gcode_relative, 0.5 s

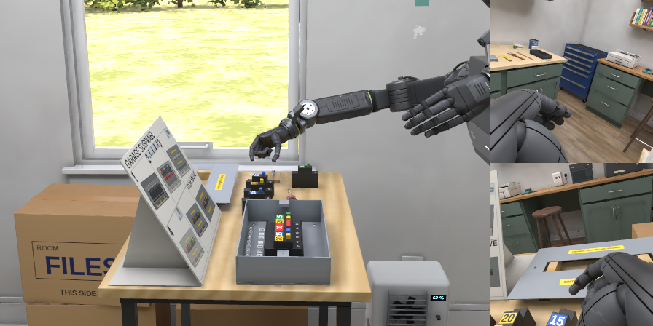R 630 -307 104, 16 77 -62, 98 -21 -1, 33, tips 13 8 104, 13 71 105, 5 36 62, -8 33 55, -18 32 50. L 350 416 379, 69 -42 -59, -55 -83 -6, 81, tips 13 10 103, 18 -89 104, 3 -89 105, -11 -90 102, -24 -88 86. Base. Camera 586 1540 619, 5 -96 -27, -100 -5 -1

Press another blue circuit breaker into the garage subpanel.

T1 G91 G1 X0.3 Y-0.3 Z-0.1
